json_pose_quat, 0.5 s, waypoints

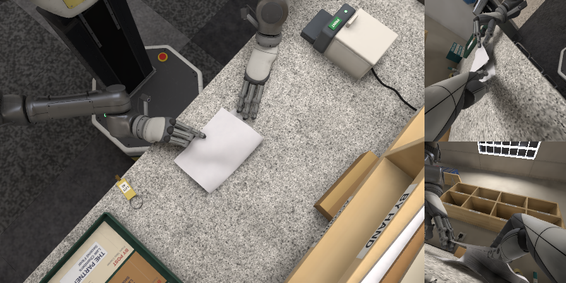R 448 -89 59, 84 45 -30, 33 1 95, 0, tips 17 40 136, 18 54 135, 7 48 68, -12 47 60. L 470 150 15, 28 13 -95, -22 97 7, 39, tips 30 -105 101, 29 -155 105, 5 -165 110, -19 -156 105. Camera 623 -233 953, -15 17 -97, 75 66 -1
{"right": {"position": [0.448, -0.089, 0.059], "rotation": [0.268, 0.463, 0.658, 0.529], "gripper": 0.000, "thumb": [0.017, 0.040, 0.136], "index": [0.018, 0.054, 0.135], "middle": [0.007, 0.048, 0.068], "ring": [-0.012, 0.047, 0.060]}, "left": {"position": [0.470, 0.150, 0.015], "rotation": [0.150, -0.106, 0.982, 0.052], "gripper": 0.039, "thumb": [0.030, -0.105, 0.101], "index": [0.029, -0.155, 0.105], "middle": [0.005, -0.165, 0.110], "ring": [-0.019, -0.156, 0.105]}}

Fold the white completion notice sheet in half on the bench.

{"right": {"position": [0.448, -0.089, 0.058], "thumb": [0.019, 0.058, 0.130], "index": [0.020, 0.040, 0.130], "middle": [0.007, 0.047, 0.068], "ring": [-0.011, 0.046, 0.061]}, "left": {"position": [0.479, 0.140, 0.002], "rotation": [0.154, -0.068, 0.985, 0.043], "thumb": [0.030, -0.104, 0.100], "middle": [0.005, -0.166, 0.110]}}
